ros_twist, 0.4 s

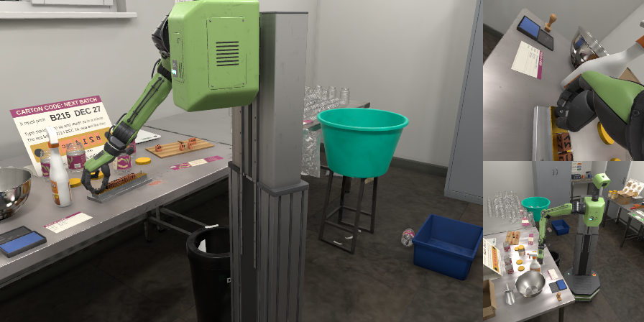R 280 -503 46, 6 -11 -99, 100 2 6, 20, tips 12 29 124, 24 64 126, 7 64 125, -10 40 66. Base. Camera 450 919 614, -44 -83 -33, -88 47 -1

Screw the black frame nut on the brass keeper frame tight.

twist: {linear: {x: 0.000, y: -0.001, z: 0.002}, angular: {x: 0.23, y: 0.02, z: -1.32}}
gripper: {position: 0.001}
thumb: {thumb_x: 0.004, thumb_y: 0.039, thumb_z: -0.014}
index: {index_x: -0.004, index_y: -0.028, index_z: -0.008}
middle: {middle_x: -0.003, middle_y: -0.024, middle_z: -0.009}
ring: {ring_x: 0.000, ring_y: 0.000, ring_z: -0.005}
cmd_vel: {linear: {x: 0.000, y: 0.000}, angular: {z: 0.000}}
